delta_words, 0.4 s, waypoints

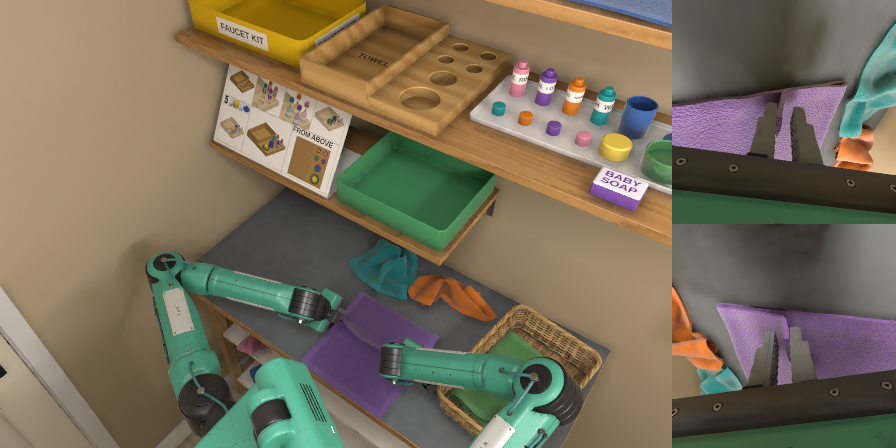R 153 1325 785, 27 83 49, -50 55 -66, 12. L -34 1324 935, 41 82 39, 50 -56 66, 14. Base. Camera 1362, -3 71 70, 100 4 0

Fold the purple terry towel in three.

R left 9 up 12 near 12 tipnear 1 tipleft 1 open 20 L left 10 up 12 near 13 tipnear 1 tipleft 1 open 17 B500499500
